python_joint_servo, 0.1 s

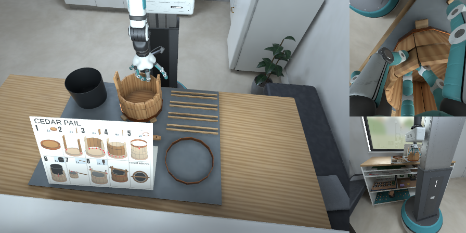R joints 1 33 131 3 18 12, 433 -1 955, -2 2 -100, 96 -27 -2, 8, tips 0 -12 146, 89 -29 145, 8 10 146, -7 10 146, -98 -32 141. Torso joints 841. Base. Camera 1164 150 1704, -56 -1 -83, -3 100 2
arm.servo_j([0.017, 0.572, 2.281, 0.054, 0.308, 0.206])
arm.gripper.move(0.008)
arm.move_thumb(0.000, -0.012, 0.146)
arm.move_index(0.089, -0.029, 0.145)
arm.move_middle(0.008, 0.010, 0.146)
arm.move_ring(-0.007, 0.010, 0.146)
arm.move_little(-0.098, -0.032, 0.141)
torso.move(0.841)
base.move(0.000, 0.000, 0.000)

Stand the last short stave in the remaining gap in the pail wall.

arm.servo_j([0.017, 0.573, 2.281, 0.054, 0.307, 0.206])
arm.gripper.move(0.000)
arm.move_thumb(0.000, -0.010, 0.145)
arm.move_middle(0.008, 0.008, 0.145)
arm.move_ring(-0.007, 0.008, 0.145)
arm.move_little(-0.099, -0.032, 0.141)
